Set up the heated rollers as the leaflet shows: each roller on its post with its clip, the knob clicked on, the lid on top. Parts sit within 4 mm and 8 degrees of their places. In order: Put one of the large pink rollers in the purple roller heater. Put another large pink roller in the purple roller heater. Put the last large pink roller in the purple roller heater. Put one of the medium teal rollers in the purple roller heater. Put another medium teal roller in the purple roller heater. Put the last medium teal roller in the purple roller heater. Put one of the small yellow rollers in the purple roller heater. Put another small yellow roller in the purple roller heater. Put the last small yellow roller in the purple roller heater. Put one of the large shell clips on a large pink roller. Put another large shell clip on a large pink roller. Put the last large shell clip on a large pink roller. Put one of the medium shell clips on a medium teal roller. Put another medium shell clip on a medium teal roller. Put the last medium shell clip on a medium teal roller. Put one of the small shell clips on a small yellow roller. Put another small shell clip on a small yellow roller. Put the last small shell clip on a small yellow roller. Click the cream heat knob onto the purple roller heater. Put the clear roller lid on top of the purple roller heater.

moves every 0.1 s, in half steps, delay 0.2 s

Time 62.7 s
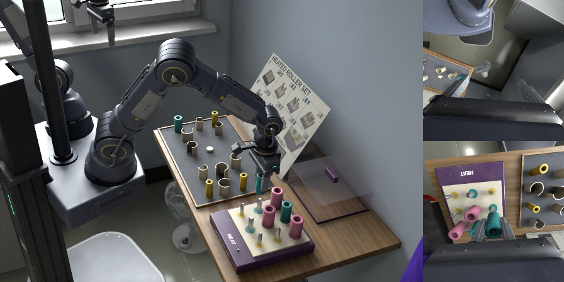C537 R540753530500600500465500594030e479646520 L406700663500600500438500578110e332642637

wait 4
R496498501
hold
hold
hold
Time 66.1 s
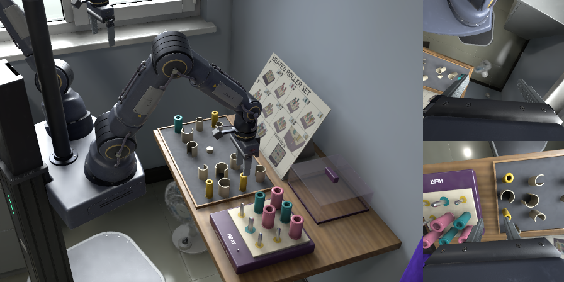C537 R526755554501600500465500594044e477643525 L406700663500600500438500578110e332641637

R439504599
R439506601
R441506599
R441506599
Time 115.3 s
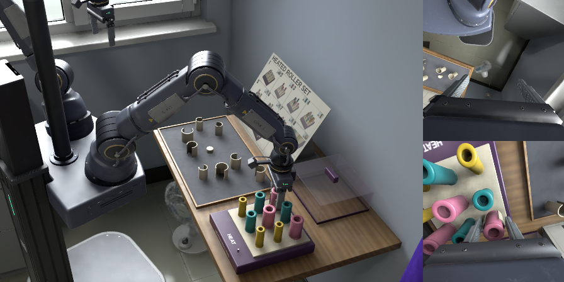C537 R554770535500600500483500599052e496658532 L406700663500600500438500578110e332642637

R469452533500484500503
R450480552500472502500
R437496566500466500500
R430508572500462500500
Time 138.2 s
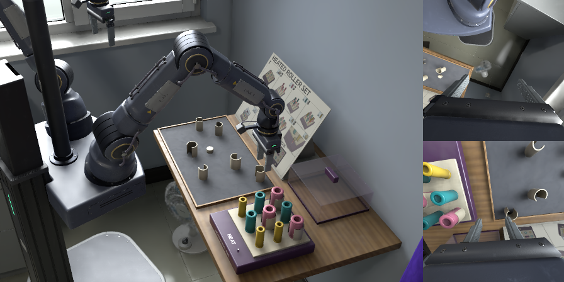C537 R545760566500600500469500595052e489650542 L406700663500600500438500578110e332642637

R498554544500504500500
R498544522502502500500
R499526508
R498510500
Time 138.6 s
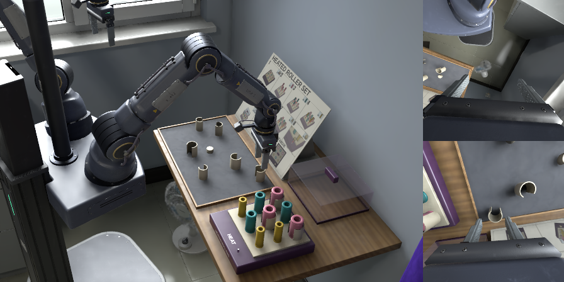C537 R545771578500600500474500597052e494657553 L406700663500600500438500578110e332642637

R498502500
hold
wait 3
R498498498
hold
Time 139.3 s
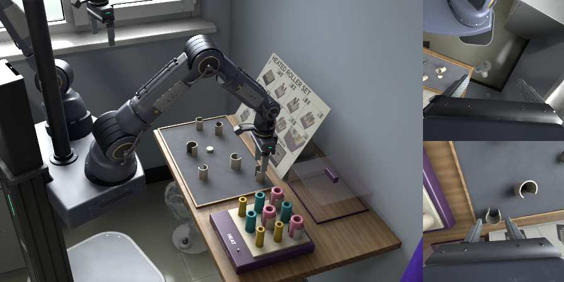C537 R545773579500600500475500597052e495659554 L406700663500600500438500578110e332642637

hold
R500520498
R498542498
R498556500
R498552500
R498536500
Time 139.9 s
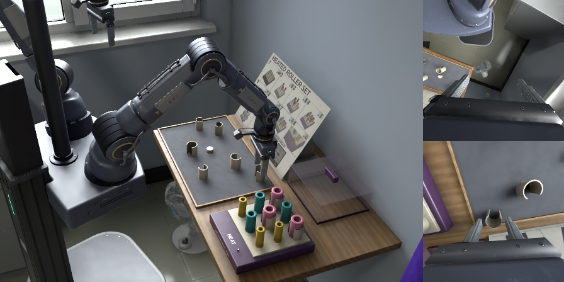C537 R545778578500600500475500597052e497661555 L406700663500600500438500578110e332642637

R498518500500500500478
R498506500
hold
R500500498
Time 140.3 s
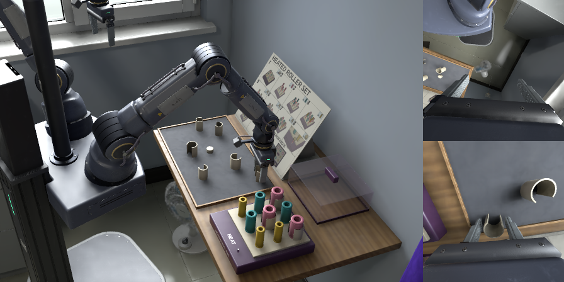C537 R545785579500600500475500597052e500666557 L406700663500600500438500578110e332642637

hold
hold
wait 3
R498472500
R498444500
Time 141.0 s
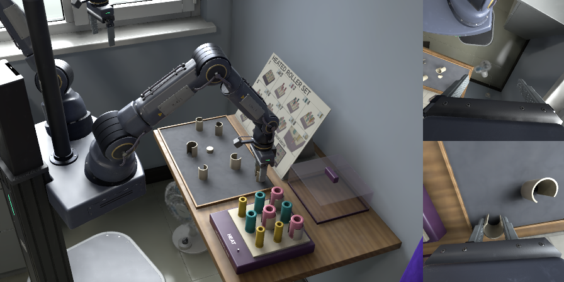C537 R545786578500600500475500597038e500666557 L406700663500600500438500578110e332642637

R499416496
R500408488
R509408463498496502500
R516422438497492506500
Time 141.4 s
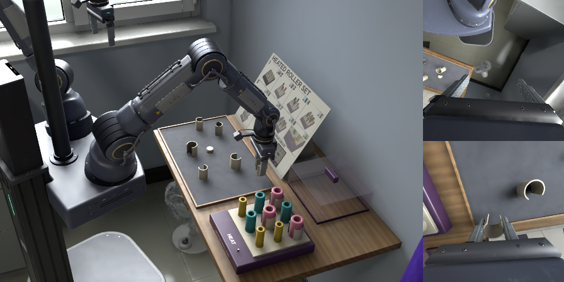C537 R545776578500600500475500597038e496660555 L406700663500600500438500578110e332642637

R522438415499488508500
R522454402499486508500
R526466393497484508500
R526472393497484508500
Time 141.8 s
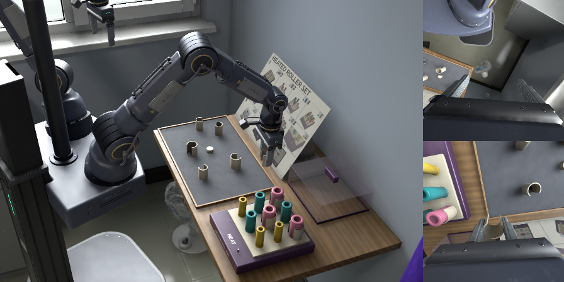C537 R548760567497600499470500595038e491653546 L406700663500600500438500578110e332642637

R526476391497484508500
R527478389497486508500
R528480391495486507500
R526486395495486507500
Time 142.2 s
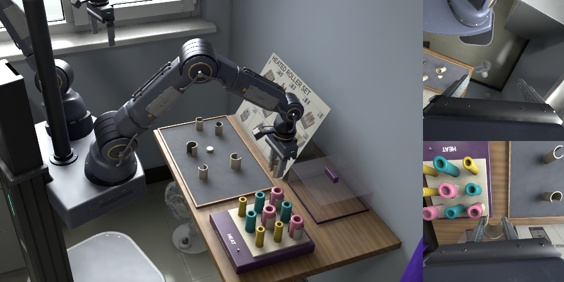C537 R553754546492600497459499591038e492654536 L406700663500600500438500578110e332642637

R520502414495488505500
R514518435497490504500
R509522465
R503518484
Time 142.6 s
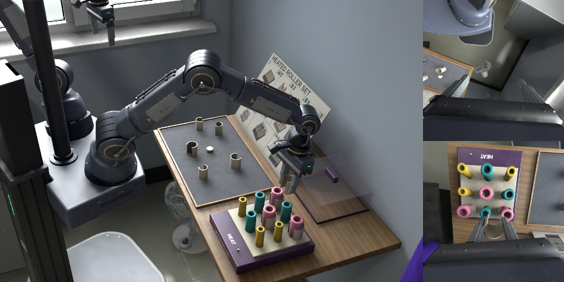C537 R559752525487599493451500587038e496658530 L406700663500600500438500578110e332642637

hold
hold
hold
hold
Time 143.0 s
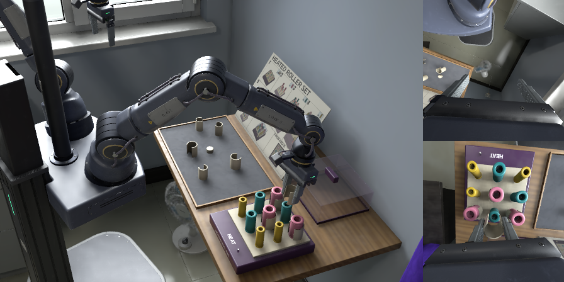C537 R560755520487599492449500586038e498661529 L406700663500600500438500578110e332642637

hold
R498498502
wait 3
R496506501500498500500
R496514501
R494518499498498502500
R496516497500500500500
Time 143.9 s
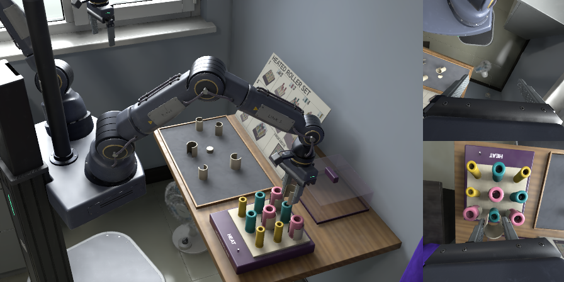C537 R560756520487599492448500586038e498661529 L406700663500600500438500578110e332642637

R496518499503500492500
R496522499509500485500
R494530497512500482500
R496540497512500482500
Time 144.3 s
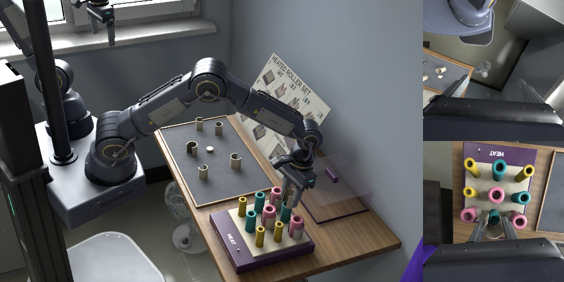C537 R559760520488599492448500585038e499662529 L406700663500600500438500578110e332642637

R498556500508500487500
R498562500
R498552500
R498528500
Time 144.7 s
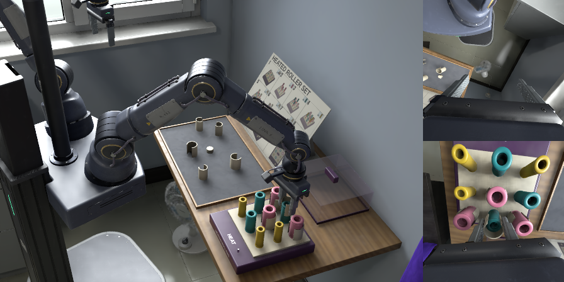C537 R559768520499600499448500585038e498661525 L406700663500600500438500578110e332642637

R498508500
hold
hold
hold
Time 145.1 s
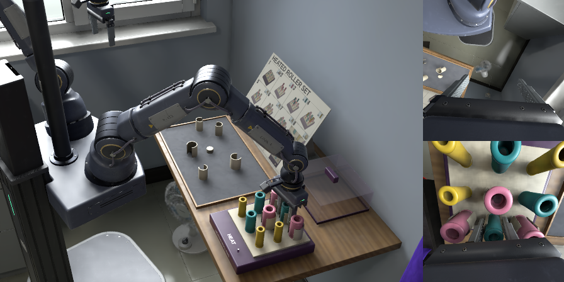C537 R559776520500600500448500585038e501665525 L406700663500600500438500578110e332642637

R498502500500500500510
R498502500500500500508
hold
hold
hold
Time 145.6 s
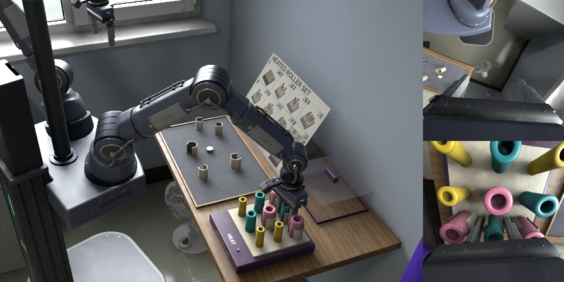C537 R559776520500600500448500585048e501665525 L406700663500600500438500578110e332642637

hold
hold
hold
R498470500
R498440500
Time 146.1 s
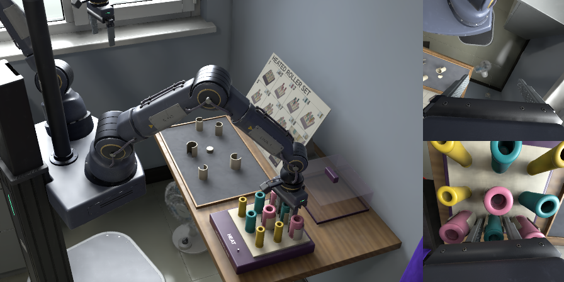C537 R559776520499600500448500585046e501665525 L406700663500600500438500578110e332642637

R498416500
R495414505500494500500
R487428524500474500500
R477450547500450500500
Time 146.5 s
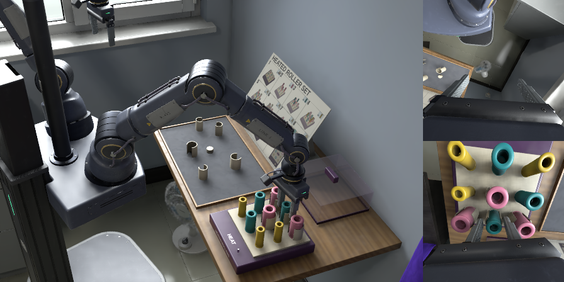C537 R559766520500600500448500585046e497660525 L406700663500600500438500578110e332642637

R467476567500426500500
R461492580500408500503
R457502590500400500500
R455506591500400500500
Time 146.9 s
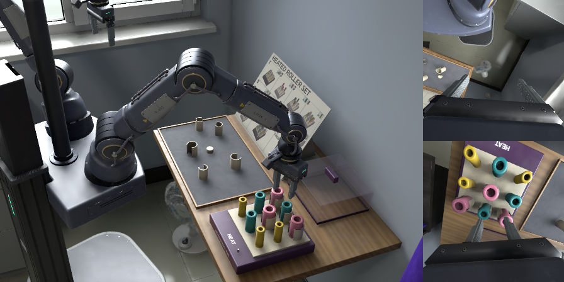C537 R555755528500600500424500565046e490653525 L406700663500600500438500578110e332642637

R457508590500402500500
R457508590500400500500
R457508590500400500500
R457506588500402500500
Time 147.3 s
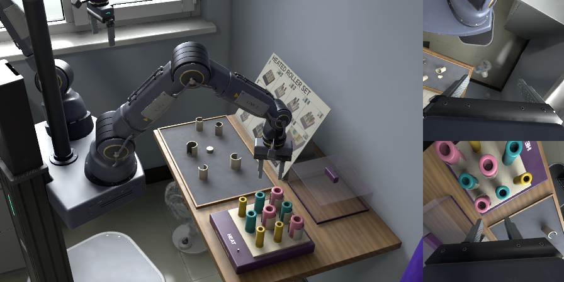C537 R547757547500600499400500500049e488651527 L406700663500600500438500578110e332642637

R457506588500402500500
R457508588502402500503
R455510587502402502500
R457514590500400500500
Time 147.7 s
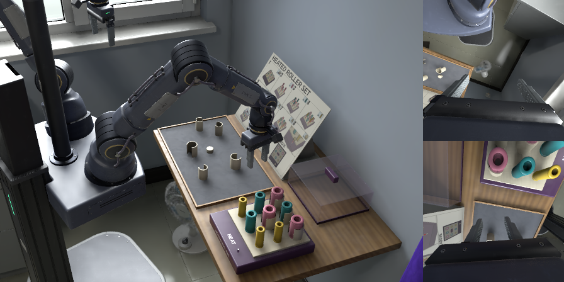C537 R538758565501600499425500434049e488651530 L406700663500600500438500578110e332642637

R457522590500400500500
R458534586500406500500
R467546567502424500500
R475552548502444500500
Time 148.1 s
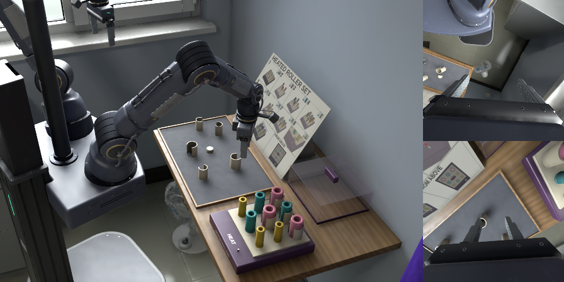C537 R530762584500600500486500401052e493654535 L406700663500600500438500578110e332642637

R487542524500470500500
R494526509
hold
R498502498
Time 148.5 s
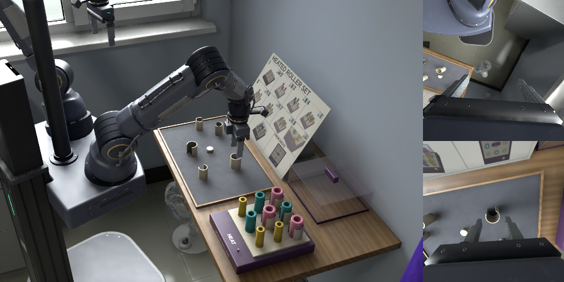C537 R525771595500600500528500404052e499661542 L406700663500600500438500578110e332642637

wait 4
R498500498
hold
hold
R500498498
hold
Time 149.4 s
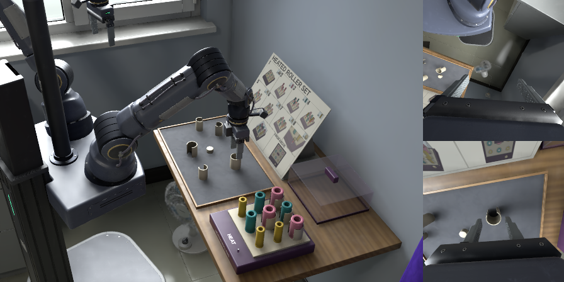C537 R525773595500600500528500404052e499662543 L406700663500600500438500578110e332642637

R500502498
R498520500
R498540500
R498552500
R498550498
R498534498
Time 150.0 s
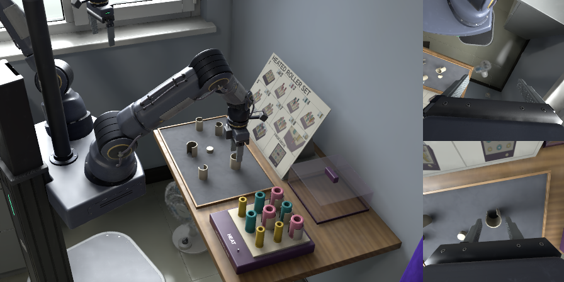C537 R525777595500600500528500404052e501664544 L406700663500600500438500578110e332642637

R498518498502500500478
R498506500
R498504500
hold
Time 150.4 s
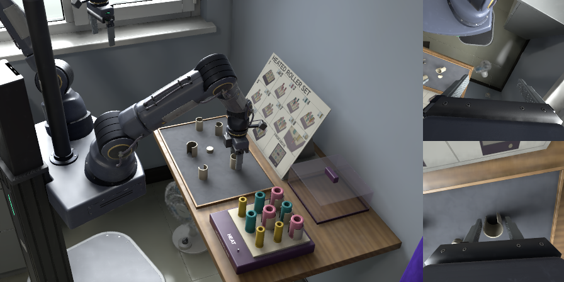C537 R525785594500600500528500404052e504668546 L406700663500600500438500578110e332642637

hold
hold
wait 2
R500472500
R500446498500500500490
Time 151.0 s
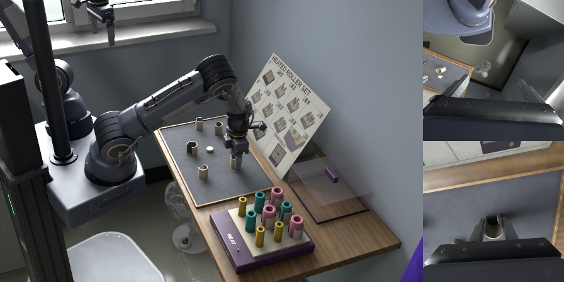C537 R525786595500600500528500404038e504669546 L406700663500600500438500578110e332642637

R498424498500502500500
R499420492500510500500
R507426475500538498500
R513444454499566496500
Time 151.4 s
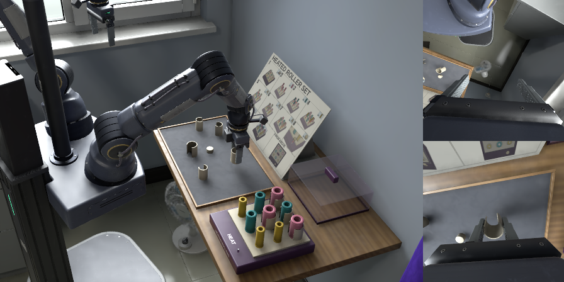C537 R525777594500600500528500404038e501664543 L406700663500600500438500578110e332642637

R515458440499584496500
R516470436499590496500
R516478434499594496500
R516482434498594498500
